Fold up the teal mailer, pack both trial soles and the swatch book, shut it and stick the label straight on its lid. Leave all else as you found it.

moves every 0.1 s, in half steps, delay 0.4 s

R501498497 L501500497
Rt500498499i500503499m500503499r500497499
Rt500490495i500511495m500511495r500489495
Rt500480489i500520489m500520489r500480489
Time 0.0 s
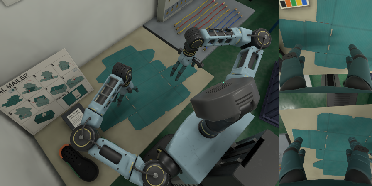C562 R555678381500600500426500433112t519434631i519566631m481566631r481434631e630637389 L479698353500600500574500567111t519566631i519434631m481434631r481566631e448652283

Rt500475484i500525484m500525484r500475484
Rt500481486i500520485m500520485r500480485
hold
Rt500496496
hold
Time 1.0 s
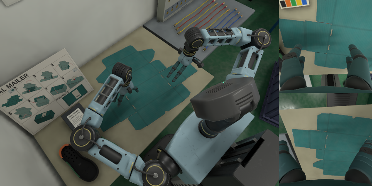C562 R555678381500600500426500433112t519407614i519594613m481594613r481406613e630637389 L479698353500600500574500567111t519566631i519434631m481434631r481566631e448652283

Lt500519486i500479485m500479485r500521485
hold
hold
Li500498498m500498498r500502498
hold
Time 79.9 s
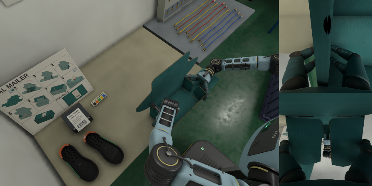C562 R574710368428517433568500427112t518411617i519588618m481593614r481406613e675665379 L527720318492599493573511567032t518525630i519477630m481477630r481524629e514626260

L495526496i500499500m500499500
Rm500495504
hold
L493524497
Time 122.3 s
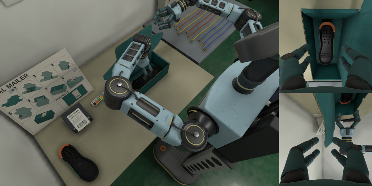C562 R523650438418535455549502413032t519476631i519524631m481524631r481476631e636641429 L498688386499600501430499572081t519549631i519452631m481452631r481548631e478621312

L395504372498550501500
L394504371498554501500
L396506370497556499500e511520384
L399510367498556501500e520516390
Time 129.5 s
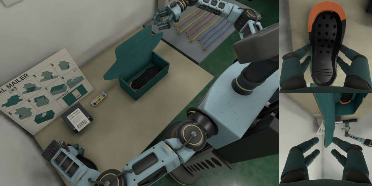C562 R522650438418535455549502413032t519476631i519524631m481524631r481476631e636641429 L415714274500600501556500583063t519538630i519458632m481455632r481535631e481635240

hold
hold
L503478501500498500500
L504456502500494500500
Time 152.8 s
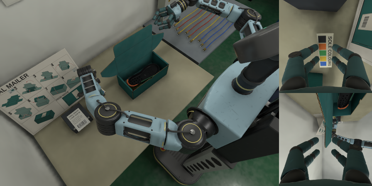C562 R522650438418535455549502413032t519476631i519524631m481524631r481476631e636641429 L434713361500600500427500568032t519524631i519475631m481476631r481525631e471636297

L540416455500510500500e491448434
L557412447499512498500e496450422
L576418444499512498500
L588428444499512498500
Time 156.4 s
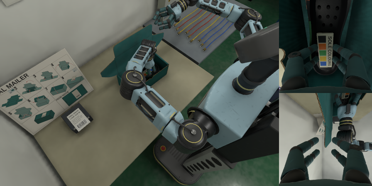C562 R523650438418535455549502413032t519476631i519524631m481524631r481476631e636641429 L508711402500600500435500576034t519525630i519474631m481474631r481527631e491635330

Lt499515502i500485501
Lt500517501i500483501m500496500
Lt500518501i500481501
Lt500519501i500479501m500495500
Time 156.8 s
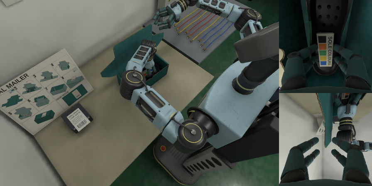C562 R523650438418535455549502413032t519476631i519524631m481524631r481476631e636641429 L508711402500600500435500576035t519526630i519474630m481469631r481533631e491635330

Lt500520501i500477501
Lt500522500i500475500m500494500
Lt500523500i500473500
Lt500525500i500472500m500493500
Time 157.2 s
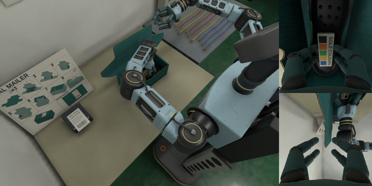C562 R523650438418535455549502413032t519476631i519524631m481524631r481476631e636641429 L508711402500600500435500576035t518527630i519475630m481469631r481533631e491635330

Lt500526500i500470499
Lt500527500i500468499m500492501
Lt500529500i500466499m500491501
Lt500530500i500464499
Lt500531499i500462498m500490501
Lt500532499i500460498
Lt500534498i500458497m500489501
Lt500535498i500456496m500488501
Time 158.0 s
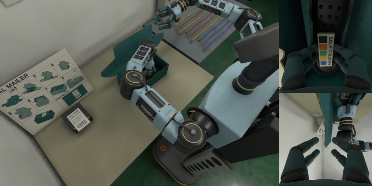C562 R523650438418535455549502413032t519476631i519524631m481524631r481476631e636641429 L508711402500600500435500576035t518527630i519475630m481469631r481533631e491635330

Lt500536497i500455495
Lt500537497i500453495m500487501
Lt500538496i500451493
Lt500539497i500450493m500486501
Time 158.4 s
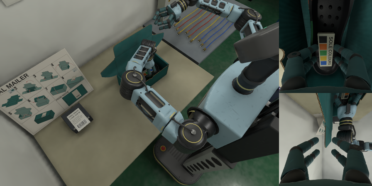C562 R523650438418535455549502413032t519476631i519524631m481524631r481476631e636641429 L508711402500600500435500576035t518527630i519475630m481469631r481533631e491635330

Li500448492m500486500
Lm500485500
hold
Lt501539496m500484500
hold
Lm500483499
hold
Lm500482499
Lm500482500
Lm500481500
hold
Lm500480500
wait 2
Lm500479500
hold
Lm500478500
hold
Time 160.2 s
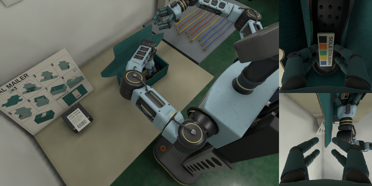C562 R523650438418535455549502413032t519476631i519524631m481524631r481476631e636641429 L508711402500600500435500576036t519527630i519475630m481469631r481533631e491635330

Li500448491
Lm500479499
hold
Lm500478499
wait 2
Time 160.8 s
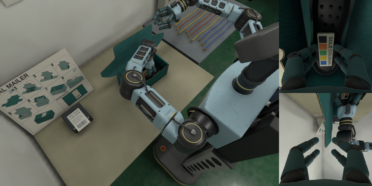C562 R523650438418535455549502413032t519476631i519524631m481524631r481476631e636641429 L508711402500600500435500576036t519527630i519474630m481467631r481533631e491635330

hold
Lr500501500
Lr500501501
hold
Lm500477499
hold
hold
Lr500502500
hold
hold
hold
Lm500476499
Lr500503500
hold
Lt500539497
hold
hold
hold
hold
Lr500504500
Lm500476498
hold
hold
hold
Lr500505500
Lm500475498
hold
hold
hold
hold
hold
Lr500506500
hold
hold
hold
hold
hold
hold
hold
hold
Lm500474498
Lr500507500
Lr500507501
hold
hold
hold
hold
Lt501539496
hold
hold
hold
Lr500508500
hold
Lr500508501
hold
Lm500473498
hold
hold
hold
hold
Lr500509500
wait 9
Lr500510500
hold
hold
hold
Lm500473497
hold
hold
L501498497
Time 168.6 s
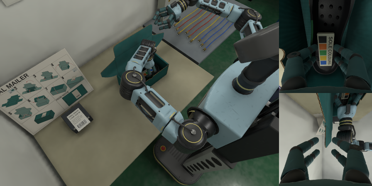C562 R523650438418535455549502413032t519476631i519524631m481524631r481476631e636641429 L508711402500600500435500576036t519527630i519474630m481466631r481533631e491635330

L501494497
L501492497
L501488497r500510501
L500488496e502490503
L500486496
L500482496
L501474497t500539496m500474498
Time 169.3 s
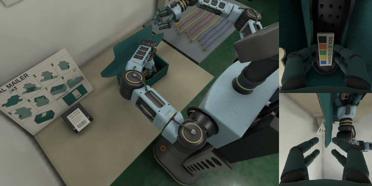C562 R523650438418535455549502413032t519476631i519524631m481524631r481476631e636641429 L508710402500600500435500576036t519527630i519474630m481466631r481534631e491634330

L501462497
L501452497m500475498r500509500
L501452497
L501460497
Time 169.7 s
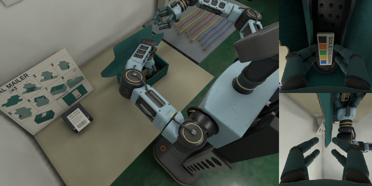C562 R523650438418535455549502413032t519476631i519524631m481524631r481476631e636640429 L508708402500600500435500576036t519527630i519474630m481465631r481534632e490632330

L499474498
Lm500476498
hold
Lr500508499
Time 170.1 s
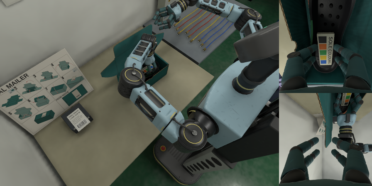C562 R523650438418535455549502413032t519476631i519524631m481524631r481476631e636640429 L508701402500600500435500576036t519527630i519474630m481465631r481534632e490628329

Lt499539496
hold
Lm500477498
Lm500477498
L500498496m500478499r500507501
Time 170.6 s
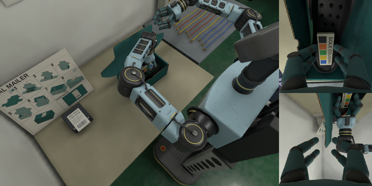C562 R523650438418535455549502413032t519476631i519524631m481524631r481476631e636640429 L508699402500600500435500576036t519527630i519474630m481465631r481534631e490628329

hold
Lt500539496
L500498496t500519499i500469495m500491500r500503501
Lt501481503i500520504m500513501r500496500
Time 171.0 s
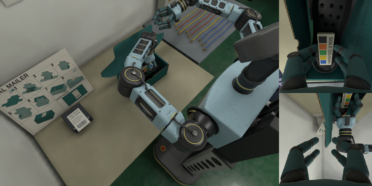C562 R523650438418535455549502413032t519476631i519524631m481524631r481476631e636640429 L508699402500600500435500576036t518527630i519474630m481465631r481534631e490628329

Lt501473503i500533506m500519500r500494499
Lt500478501i500532505m500516500r500494499
Li500519501
Lr500498500
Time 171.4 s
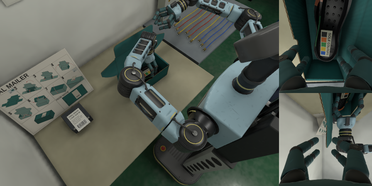C562 R523650438418535455549502413032t519476631i519524631m481524631r481476631e636640429 L508699402500600500435500576105t518556630i519434626m481450631r481539632e490628329

L500498496t500497500i500503500m500503500r500497500
L495500489500502500500t500490500i500512500m500511500r500490500
L488500481t500497500i500505500m500505500r500495500
L475502468500504500500t500498500i500502500m500502500r500498500
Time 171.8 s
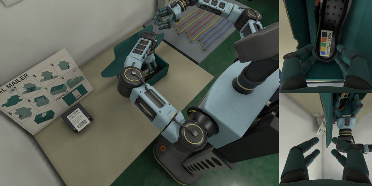C562 R523650438418535455549502413032t519476631i519524631m481524631r481476631e636640429 L508699402500600500435500576053t518534631i519464631m481465631r481534631e490628329

L463502457500506500500t500496500i500505500m500505500r500496500
L453504449500508500500t500494499i500508499m500509498r500492499
L450506444500508500500t500498500i500502500m500503500r500498500
L449506442500508500500t500497499i500505499m500505499r500496499
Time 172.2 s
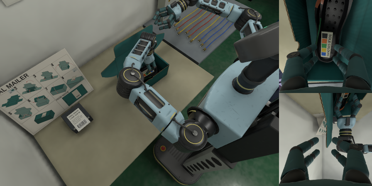C562 R523650438418535455549502413032t519476631i519524631m481524631r481476631e636640429 L506699400500600500436500577042t518529631i519471631m481471632r481528631e488627327

L452506443500508500500t500492498i500511497m500511497r500489497
L459504450t500499500i500503500m500503500r500498500
L468504461500504500500i500498501m500497501r500502501
L479502475
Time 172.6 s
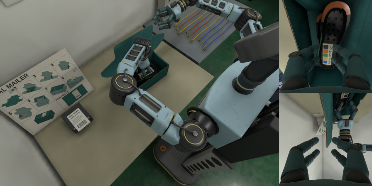C562 R523650438418535455549502413032t519476631i519524631m481524631r481476631e636640429 L498700391500600500439500580034t518525631i519475631m481476631r481524631e481627318

L490500488498502501500m500495501
hold
hold
hold
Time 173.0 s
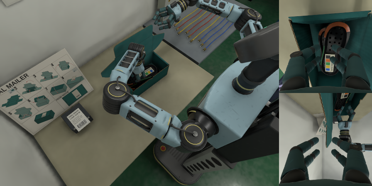C562 R523650438418535455549502413032t519476631i519524631m481524631r481476631e636640429 L493701385500600500442499581028t518523631i519479631m481479631r481521630e477626312

L500506496498502497500t500496500i500505500m500505500r500496500
L497514495494504494500
L496526493489506490500t500496500r500496500
L494536494485508491500i500504499m500504499r500496499
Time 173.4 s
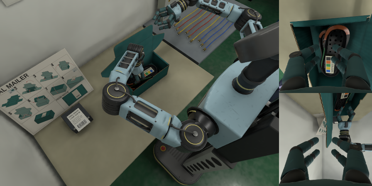C562 R523650438418535455549502413032t519476631i519524631m481524631r481476631e636640429 L492701384499600500442500582031t518524631i519476631m481476631r481523631e477626312

L494542494486508492500t500495498i500509497m500509497r500491497
L497544495490506495500t500499500i500504499m500503499r500497499
L500538496i500498501m500498501r500502501
L501528497r500504502
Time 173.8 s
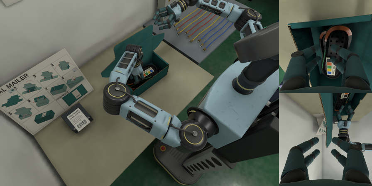C562 R523650438418535455549502413032t519476631i519524631m481524631r481476631e636640429 L491705384504600494445507583022t518520631i519481631m481481631r481519631e478629313

L501516497i500496501
hold
Lt500501501
Lt500497501i500505500m500505500r500495500
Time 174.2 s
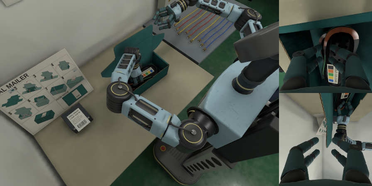C562 R523650438418535455549502413032t519476631i519524631m481524631r481476631e636640429 L491711383506599489447512584019t518518630i519483631m481483631r481518631e479633316

hold
Lt500497501m500506500r500495500
Lt500496501i500505500m500506500r500495500
Lt500496500i500505500m500506500r500495500
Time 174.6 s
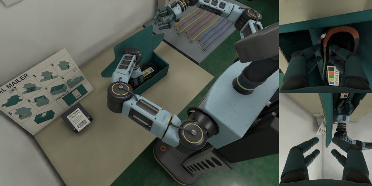C562 R523650438418535455549502413032t519476631i519524631m481524631r481476631e636640429 L491712383505599490447512584020t518517630i519481631m481481631r481518631e479634316

Lt500495500i500501500m500501500r500495500
Lt500494500m500500499r500495500
Li500499499r500495500
Lt500494500r500495500
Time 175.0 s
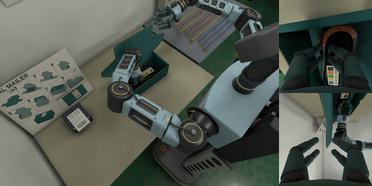C562 R523650438418535455549502413032t519476631i519524631m481524631r481476631e636640429 L491712384505599490447511584011t519514631i519486632m481487632r481512631e479633316

Lt500494500
Lt500497498i500506498m500506498r500496498
Lt500495497i500512496m500512496r500492495
Lt500492495i500517493m500517493r500487492
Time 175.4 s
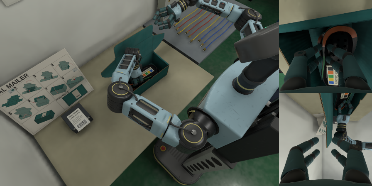C562 R523650438418535455549502413032t519476631i519524631m481524631r481476631e636640429 L491712384505599490447512584008t519510632i519485631m481486632r481507631e479633316

Li500516494
hold
hold
hold
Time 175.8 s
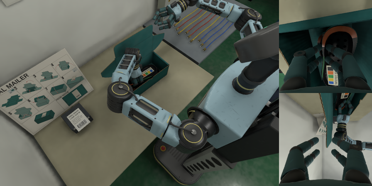C562 R523650438418535455549502413032t519476631i519524631m481524631r481476631e636640429 L491712383506599490447512584003t519507630i519487631m481488631r481505630e479634316

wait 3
L498500497
L500496496
L502492499
L507488500499498498500
L512488504499496498500
L518492505498494497500
L518496505
L514498503499496498500
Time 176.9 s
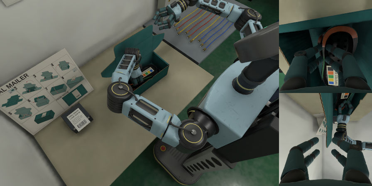C562 R522650438418535455549501413032t519476631i519524631m481524631r481476631e636640429 L491711384506599489447512584003t519507630i519487631m481488631r481505630e479633316

L508498502
hold
hold
hold
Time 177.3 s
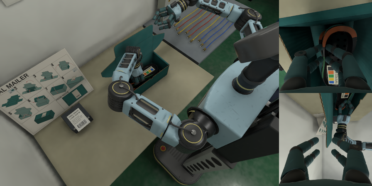C562 R523650438418535455549502413032t519476631i519524631m481524631r481476631e636640429 L494710385507599488445514582003t519507630i519487631m481488631r481506630e481633318

L499502498
L499504498
L499508498
L499508498t500495498i500511496m500511496r500490496
Lt500498500i500504499m500504499r500497499
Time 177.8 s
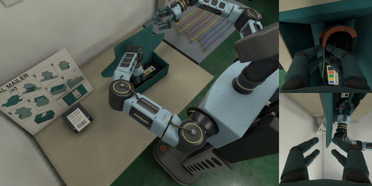C562 R523650438418535455549502413032t519476631i519524631m481524631r481476631e636640429 L494710385508599488444514582003t519507630i519487631m481488631r481506630e481633318

Lt500501500i500499500m500499500r500501500
Lt500503500i500497500m500497500r500503500
Lt500505500i500495500m500495500r500505500
Lt500510500i500493499m500493499r500511500
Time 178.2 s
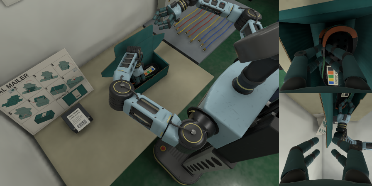C562 R523650438418535455549502413032t519476631i519524631m481524631r481476631e636640429 L494711385508599488445514582004t519508630i519487631m481488631r481506630e481634319

Lt500511500
Lt500511501i500499500m500499500
Lt500509501i500502500m500501500
hold
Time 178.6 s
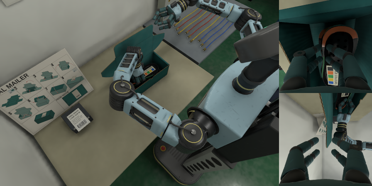C562 R523650438418535455549502413032t519476631i519524631m481524631r481476631e636640429 L494712385508599488444514582010t519510630i519483631m481484631r481509631e481634319

L499498498
L499478498501500502500t500504502
L498456497504498502500
L493436493509494506500t500498501e487456475
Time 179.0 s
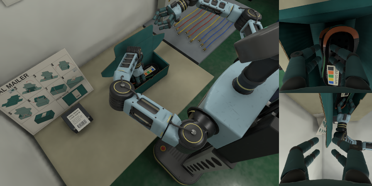C562 R523650438418535455549502413032t519476631i519524631m481524631r481476631e636640429 L494711385507599488444514582022t519519630i519481631m481481631r481518631e481634319

L488434489513490509500t500495499
L490452488512492507500t500495499
hold
L497492495503498501500
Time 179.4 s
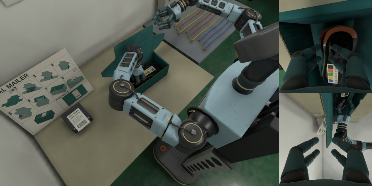C562 R522650438418535455549501413032t519476631i519524631m481524631r481476631e636640429 L494707386507599489444512582025t519524632i519482631m481481631r481518631e480631317

hold
hold
hold
L505480492
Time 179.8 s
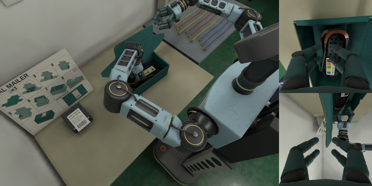C562 R523649438418535455549502413032t519476631i519524631m481524631r481476631e636641429 L492700384503600496440505580020t519519631i519482631m481481631r481518631e478626313

R498498494 L506458487t500502500i500497500m500498500r500503500
R495502484503502501500 L495434477506500494500
R489508471504504502500 L479426466513498487500
R475516461507508503500 L458446449525496472500
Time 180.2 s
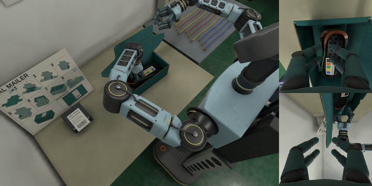C562 R523650438418535455549502413032t519476631i519524631m481524631r481476631e636641429 L492700384503600496440505580020t519518631i519482631m481481631r481518631e478626313

R461520458508510505500t500505500i500495500m500495500r500505500 L442476435536494460500
R460518464t500501500i500498500m500498500r500502500 L433504424543494452500
R467514474t500503499i500495499m500495499r500505499 L430522424544492450500
R476510485t500504500i500496500m500496500r500504500 L442546435542492454500
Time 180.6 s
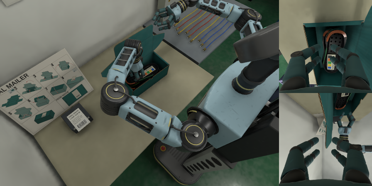C562 R522650436417535456547503412032t519476631i519524631m481524631r481476631e637641429 L491690381507600500440504580024t519520631i519479631m481480631r481521631e474622303

R481508488 L457564451536494463500
R486506492i500497501m500497501r500503501 L476564470524496475500
R490506492503500501500t500504501i500497501m500497501r500503501 L489550486
R499502491509498504500t500500501i500500501m500500501r500499500 L497528495
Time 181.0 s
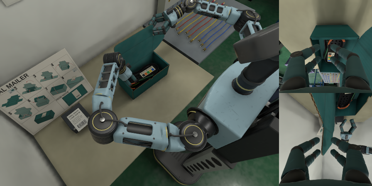C562 R515653431415535461544506410026t519479630i519520630m481520630r481479630e635642429 L481690370532592524438502578025t519520631i519479631m481480631r481521631e469632278

R509500485520492509500t500504499i500495499m500495499r500505499
R523500476537486517500t500501500i500499500m500499500r500501500
R529504467551478524500t500505498i500494498m500494498r500506498
R534506460563474529500t500503499r500504499 Lr500500501
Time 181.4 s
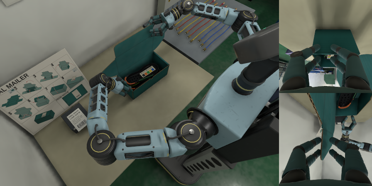C562 R512655429415535461544507410017t519483631i519517631m481517631r481483631e633643429 L477700365544582537436500577025t519520631i519479631m481480631r481521631e469638272

R536510456569472530500t500500501i500500501m500500501r500501500
R536512456570470531500t500498501i500502501m500502501r500500501 Lm500499501
R534516457570470531500
R527520464571470533500
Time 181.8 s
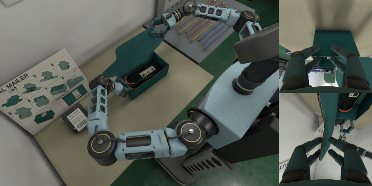C562 R515655426415535461548525416013t519486631i519515631m481515631r481484631e636643429 L476700365544582537436500577025t519520631i519479631m481480631r481521630e469638272

R522522472573470532500i500501500r500502500
R515526479573470532500
R511528484573470532500i500499500r500506499 Lr500500501
R506532487573470532500 Lm500498501
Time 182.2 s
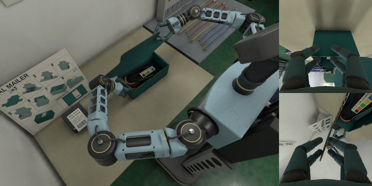C562 R522657419415535462552567447013t519485631i519515631m481514631r481483632e644645426 L476700365544581537436500577025t519520631i519479631m481480631r481520631e469638272

R502534492573470532500i500496499r500511498
R500534496574470531500r500512497
R496536498574470531500i500496499r500514497e501514497
R496534500574472531500i500496499r500516496
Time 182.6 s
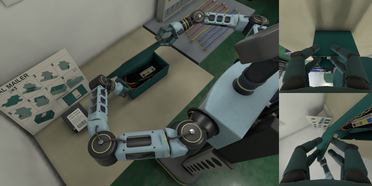C562 R525660415414534461542590488016t519485631i519518632m481514631r481478633e647647425 L476700365544582538436500576025t519520631i519479631m481480631r481521631e469638272

R494532502571472530500r500517496
R493530504569472530500r500516495 Lm500498500
R494528506566474529500r500516495
R496522509556478524500 Lm500497500
